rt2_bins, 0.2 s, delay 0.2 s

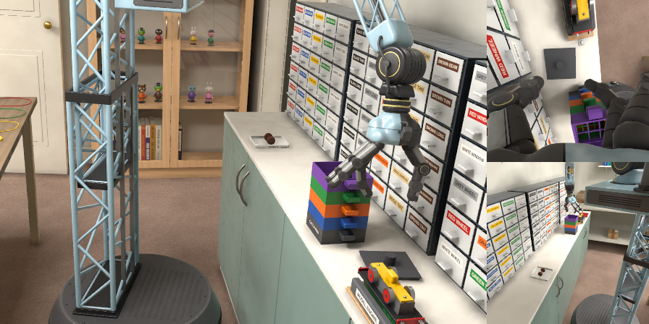R 705 -531 187, 1 -21 -98, -100 -3 0, 77, tips 0 -58 176, 30 125 157, 0 42 178, -30 125 157. Camera 434 -1727 674, -4 94 -35, 100 7 6

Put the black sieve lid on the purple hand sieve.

0 132 127 123 128 128 128 158 128 134 128 128 128 128 128 128 128 128 128 128
